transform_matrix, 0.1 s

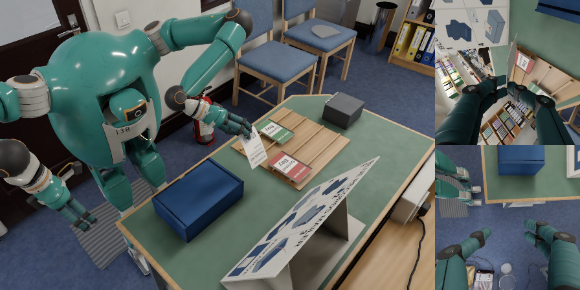R 399 -309 197, 10 26 -96, 99 -1 10, 55, tips 0 -37 145, 12 36 147, -12 36 146. L 492 185 195, 60 57 -57, -70 2 -71, 0, tips 0 7 145, 12 -7 146, -12 -6 145. Base. Camera 971 -379 847, -53 49 -69, 70 71 -4
right matrix: -0.019 0.995 0.100 0.399 0.966 -0.008 0.257 -0.309 0.257 0.102 -0.961 0.197; gripper: 0.055; thumb: 0.000 -0.037 0.145; index: 0.012 0.036 0.147; middle: -0.012 0.036 0.146
left matrix: 0.394 -0.699 0.597 0.492 -0.821 0.023 0.570 0.185 -0.412 -0.715 -0.565 0.195; gripper: 0.000; thumb: 0.000 0.007 0.145; index: 0.012 -0.007 0.146; middle: -0.012 -0.006 0.145
base: 0.000 0.000 0.000

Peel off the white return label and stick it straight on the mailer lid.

right matrix: -0.019 0.995 0.099 0.399 0.966 -0.008 0.258 -0.310 0.257 0.101 -0.961 0.196
left matrix: 0.391 -0.702 0.595 0.489 -0.824 0.021 0.567 0.132 -0.411 -0.712 -0.570 0.196; thumb: 0.000 0.001 0.142; index: 0.012 -0.001 0.144; middle: -0.012 -0.001 0.144
